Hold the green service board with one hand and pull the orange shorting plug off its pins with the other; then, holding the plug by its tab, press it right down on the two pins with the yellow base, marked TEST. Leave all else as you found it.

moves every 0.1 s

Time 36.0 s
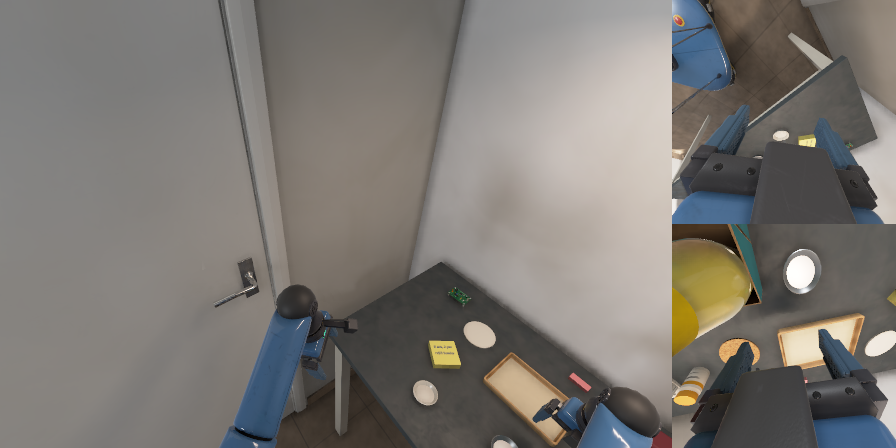C538 R623702317503599516441489580094e564659253 L494681356522597512527482595094e457652278

hold
R499498501 L500499501501502500500
R497496504 L499499502503504500500
R494492508500500501500 L498498503505509501500
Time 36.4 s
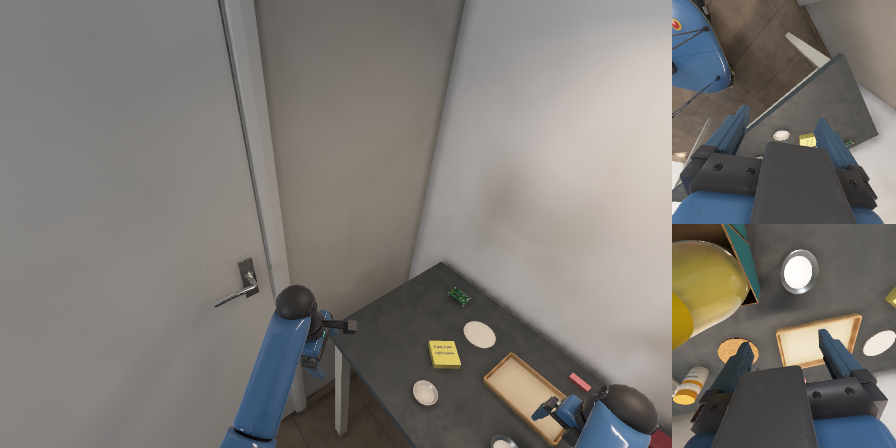C538 R622701318502599516441489580094e564659254 L494681356523596514531479593094e457652278

R490488512501500502500 L498497505507515502500
R485483518502500502500 L498495508509521503500
R480479523503501502500 L496493510510527504500
R474475529504503503500 L495492511511531505500
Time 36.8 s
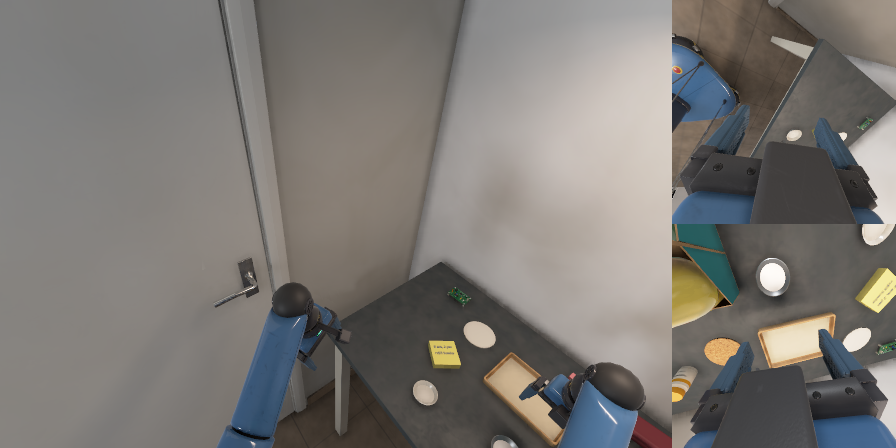C537 R614693327500598519442484580094e565658256 L493678360524595519563470572094e456652278

R468473533505504504500 L495491513512533505500
R464473534505506504500 L494490514512535506500
R460473534505508505500 L493490515512535507500
R456474534505509507500 L494491515511534507500
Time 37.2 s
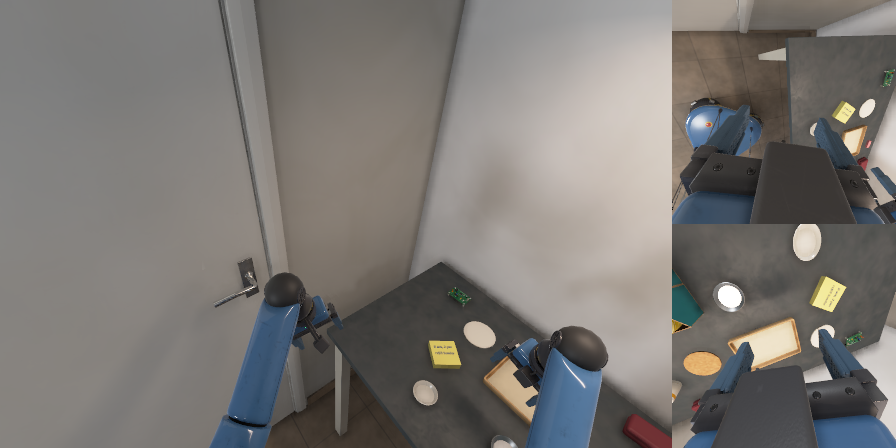C538 R600682341497596526451476584094e565657262 L490675366526594523590468531094e456651281

R454476533504510507500 L493491514510534507500
R452478532502510507500 L492490514510535507500
R448479531501509508500 L492490515509535507500
R445481530500509508500 L492491515508534506500
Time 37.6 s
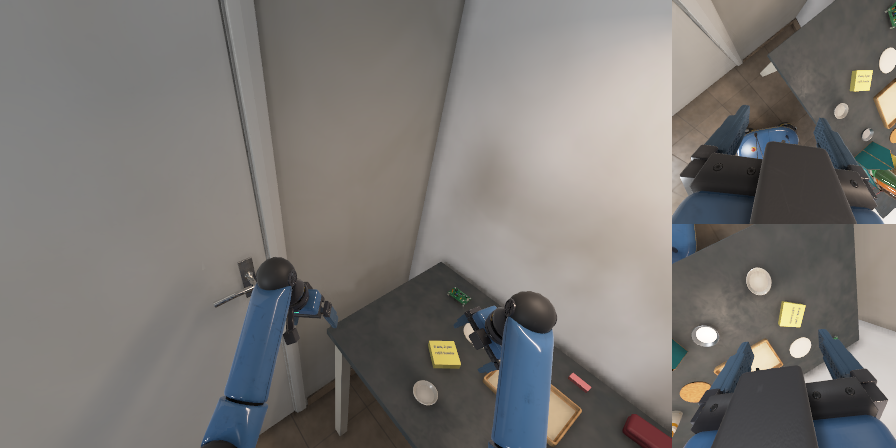C537 R579672355491595531467468589094e562655271 L487671372528593522594477476094e455648287

R443484529499509508500 L492491514508534506500
R440486527498509509500 L491491514507535506500
R437487526496509509500 L491491514506535505500
R436489525494510509500 L491492514506534504500
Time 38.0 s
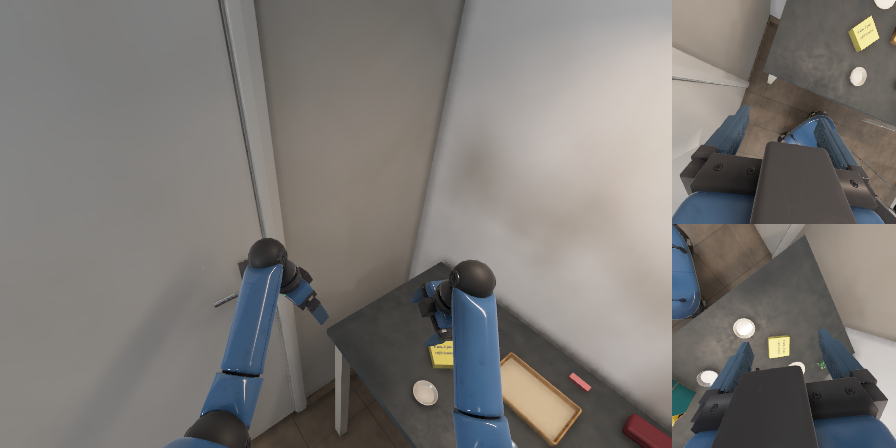C537 R549665369482594528486470594094e556651282 L483666379531594516565491425094e453642296

R436491523493510509500 L491492513506534504500
R439492520492509509500 L492492512505534504500
R444494518491510509500 L492493510504534503500
R450496515491510508500 L493494508504531501500
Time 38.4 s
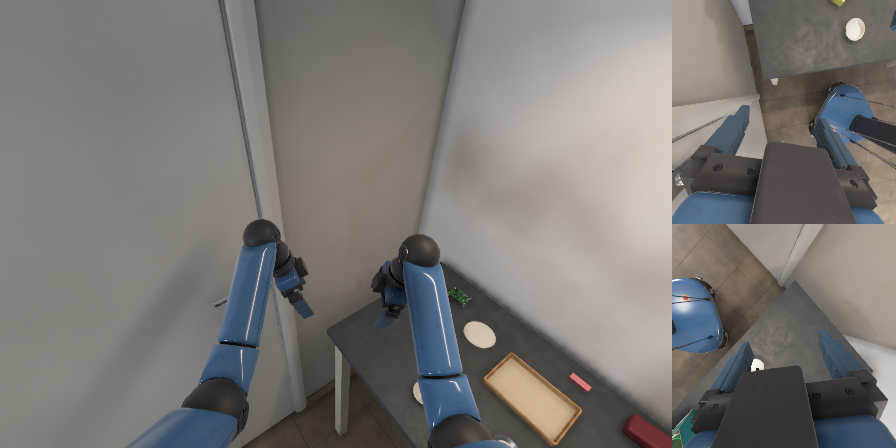C538 R526662377475595520502480598094e547643294 L480664384532594507525498403094e452635305

R456497511490509507500 L495494507503527500500
R464498508491507506500 L495495506502523500500
R472499507492506505500 L496496504501518500500
R480499505493505503500 L498497502499512499500
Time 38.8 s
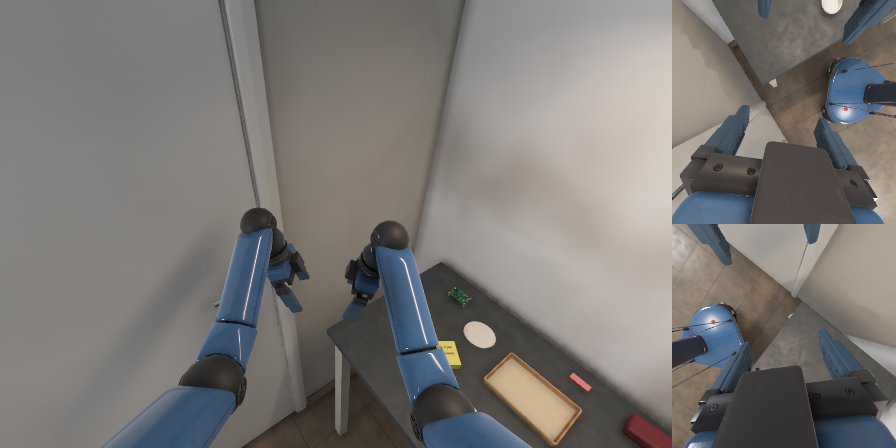C538 R508662382468594509516496599094e541636302 L478662387534594497487501401094e451628311

R487499502495503502500 L499498501499508499500
R494500501497501502500 L499499501499504500500
R498499500
hold
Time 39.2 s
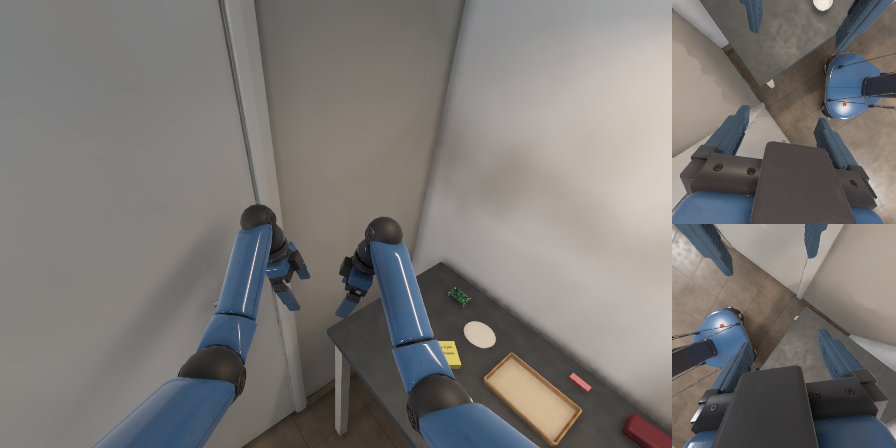C538 R505662382466594506518500598094e540633305 L477662387534594493482500402094e451625314

hold
hold
B501500499
B503501496
B505502492
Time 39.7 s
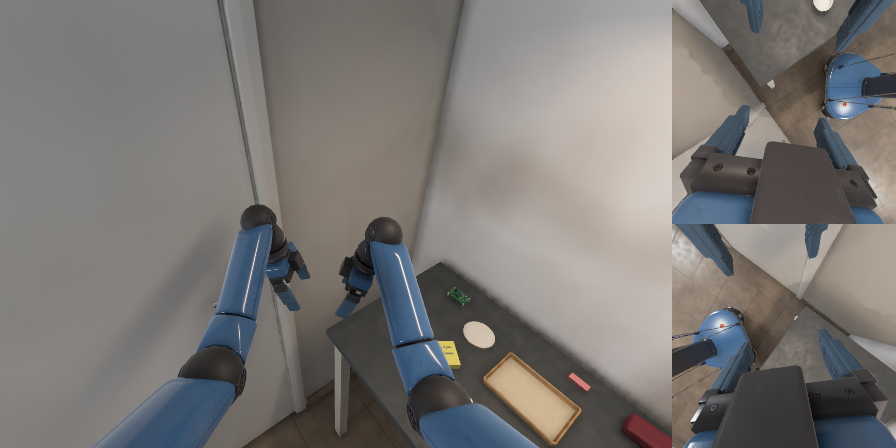C537 R505661382466594506518500598094e540633305 L477662387534594494482500402094e451625314

B508504488
B511505484
B514505480
R500501501 B516506476
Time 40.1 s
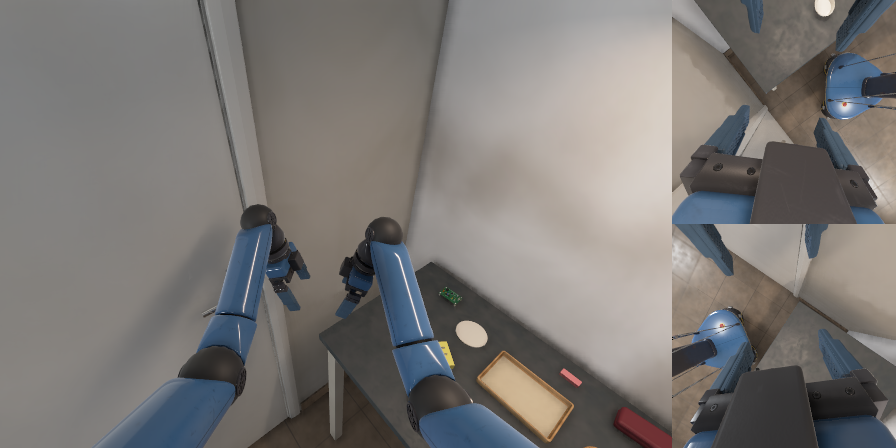C537 R505661382466594506518500598094e540633305 L477662387534594494482500402094e451625314

B519507473
B521508470
B523509467
B524510464
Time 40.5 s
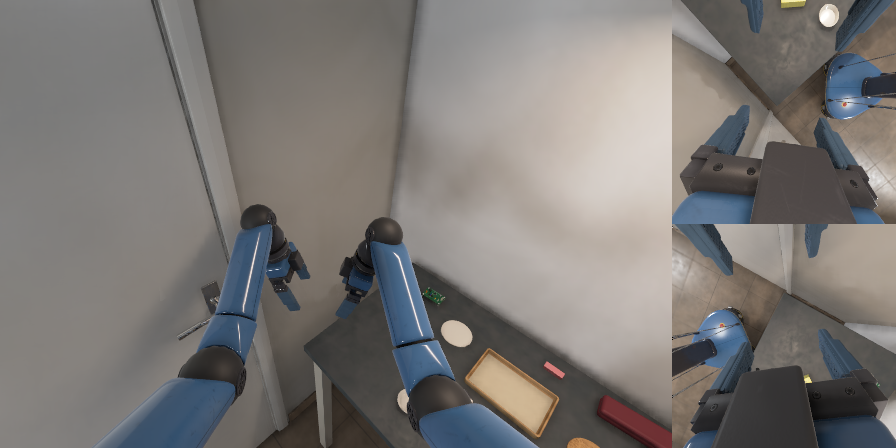C537 R505662382466594506518500598094e540634306 L477662387534594494482500402094e451625316

B526510462
B528510460
B529510458
B530511456
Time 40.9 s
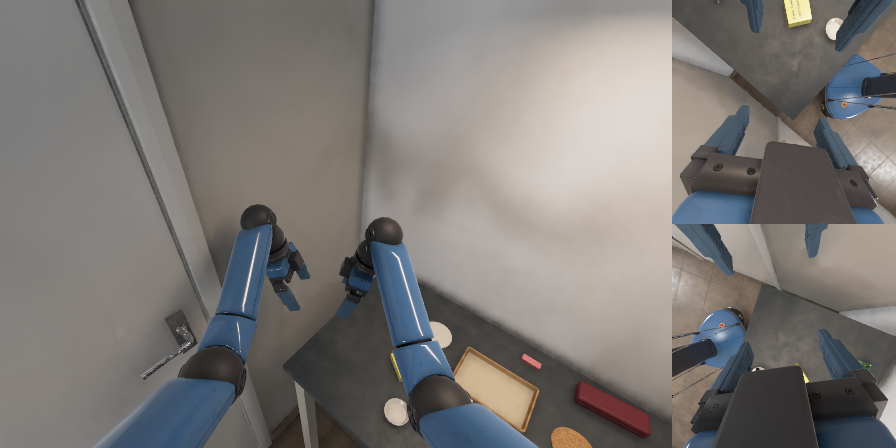C537 R505662382466594506518500598094e540634305 L477662387534594494482500402094e451625314

B531512455
B532512454
B532511454
B532511454
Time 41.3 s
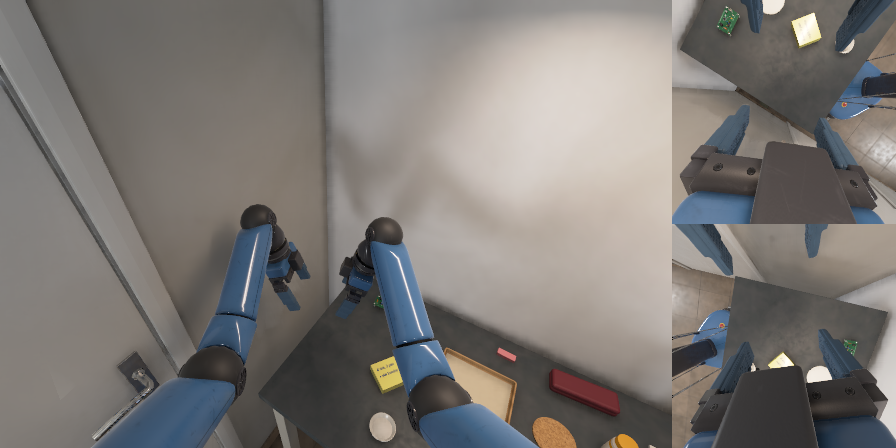C538 R505662382466594506518500598094e540633305 L477662387534594494482500402094e451625314

B531512454
B531512455
B530511456
L500499499 B530511457
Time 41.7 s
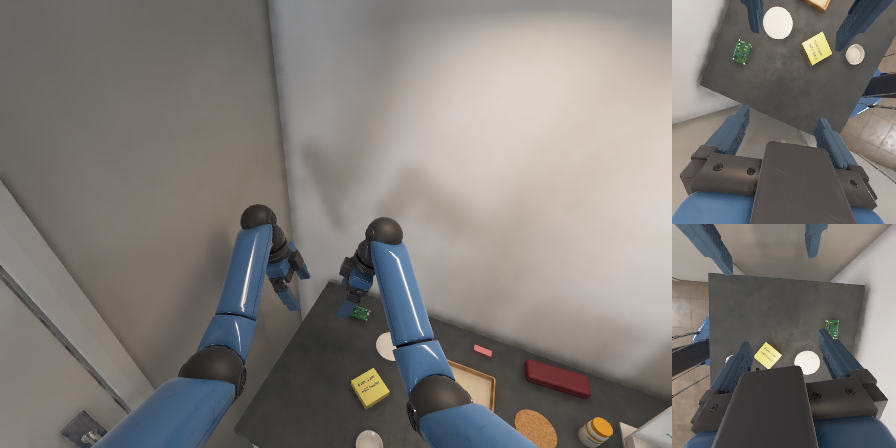C538 R505662382466594506518500598094e541633306 L477662387534594494482500402094e452625316

B528511459
B527510461
B525509463
B524509466
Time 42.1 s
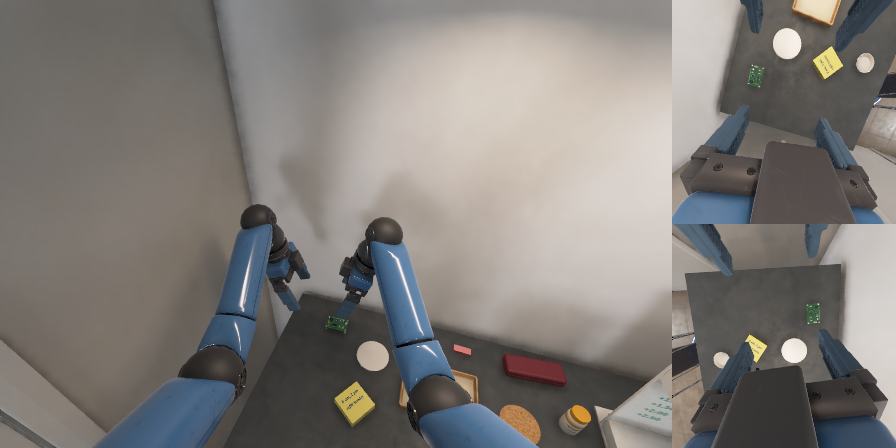C538 R505662382466594506518500598094e540633305 L477662387534594494482500402094e451625313

B521508469
B519507472
B517507475
B515506478
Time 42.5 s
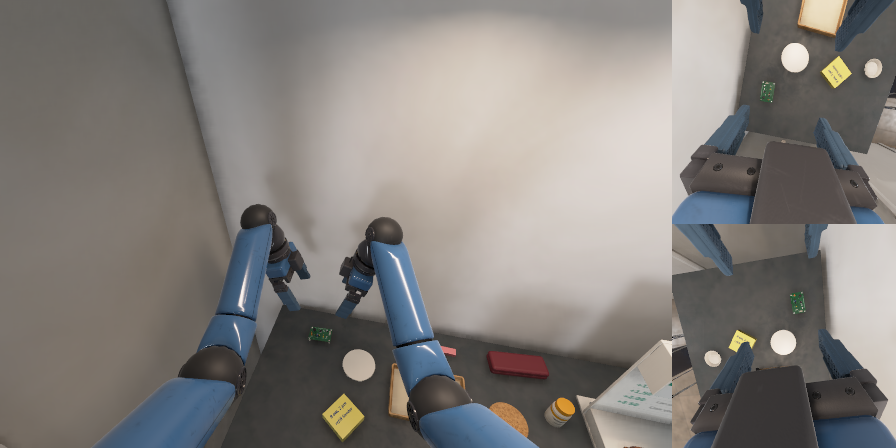C538 R505662382466594506518500598094e540633305 L477662387534594494482500402094e451625315

B512505482
B509504487
B506503491
B504501494
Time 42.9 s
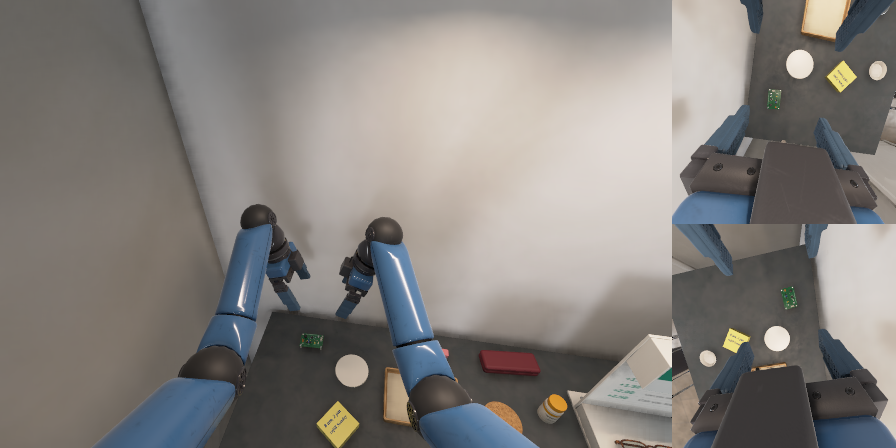C538 R505662382466594506518500598094e540633304 L477662387534594493482499402094e451625313

hold
hold
hold
hold
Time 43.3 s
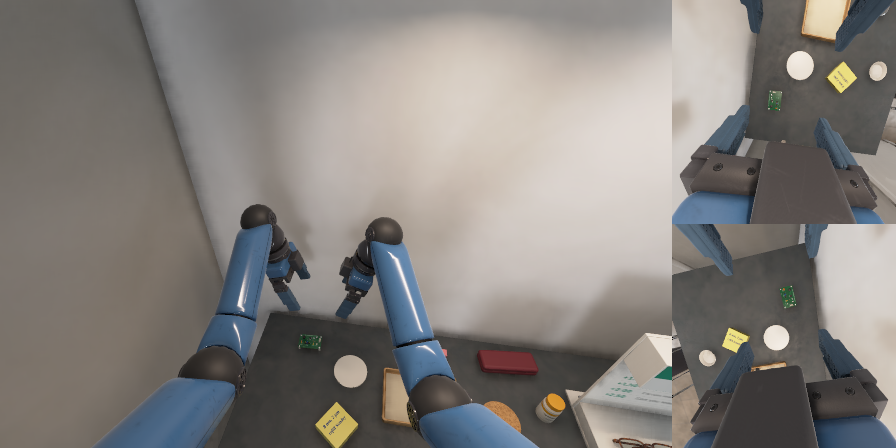C538 R505662382466594506518500598094e540633305 L477662387534594494482500402094e451625314

hold
hold
R500504500e500504500 L500504500e500504500
R500510500e500510500 L500510500e500510500
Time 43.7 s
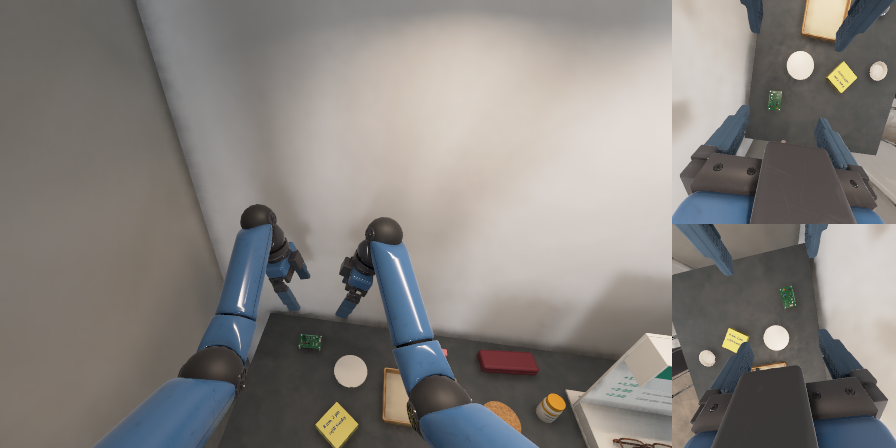C538 R505662382466594506518500598094e540634305 L477662387534594494482500402094e451626313

R500515499e500516500 L500515499e500516500
R500520500e500520500 L500520500e500519500
R500525500e500522499 L500525500e500522499
R500525500e500522499 L500524500e500522499
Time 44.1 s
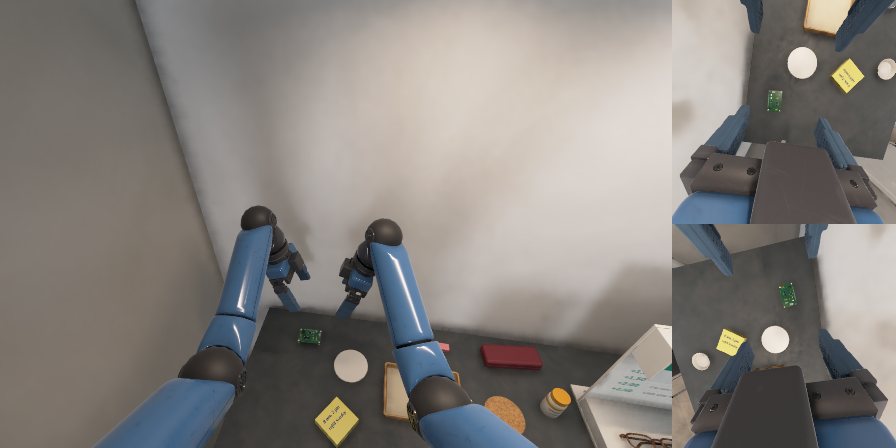C537 R505663382466594506518500598094e540635305 L477662387534594494482500402094e451627313

R500522500e500521499 L500522500e500521499
R500519500e500520500 L500519500e500520500
R500519499e500520500 L500519499e500520500
R500519499e500520500 L500519499e500520500
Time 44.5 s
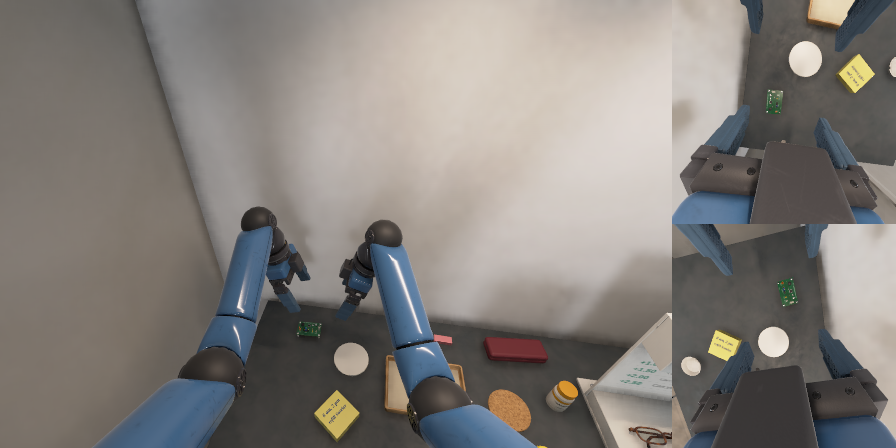C538 R505663382466594506518500598094e540634304 L477663387534594494482500402094e451626313

R500520500e500520500 L500520500e500520500
R500520500e500520500 L500520500e500520500
R500518500e500520500 L500518500e500520500
R500519500e500520500 L500519500e500520500
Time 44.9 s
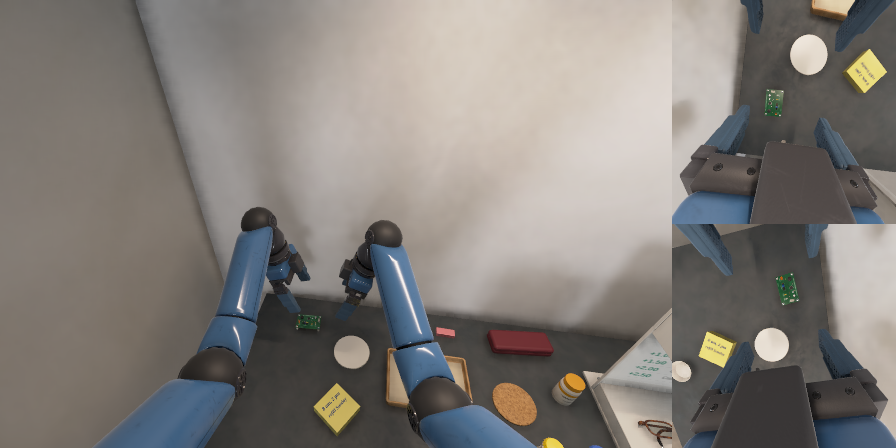C538 R505663382466594506518500598094e540634304 L477663387534594494482500402094e451626313

R500520500e500520500 L500520500e500520500
R500519499e500520500 L500520499e500520500
R500518499e500520500 L500519499e500520500
R500519500e500520500 L500518500e500520500
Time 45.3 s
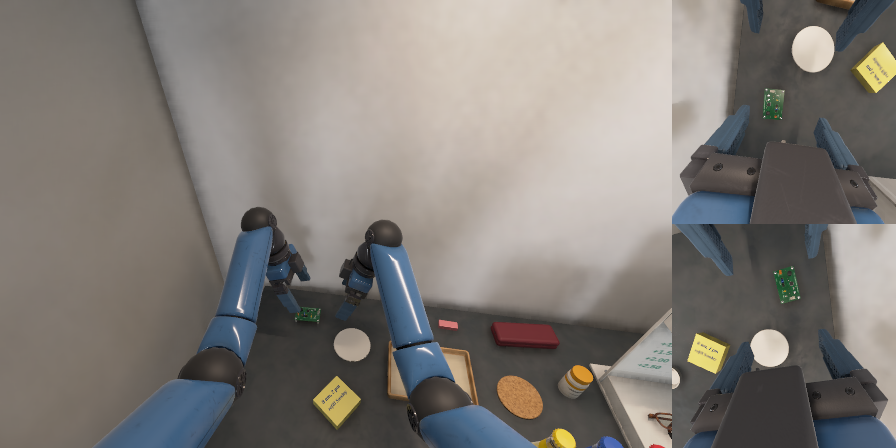C538 R505663382466594506518500598094e540634304 L477663387534594494482500402094e451626313

R500517500e500519501 L500516500e500519501
R500511500e500516502 L500511500e500516501
R500504500
hold
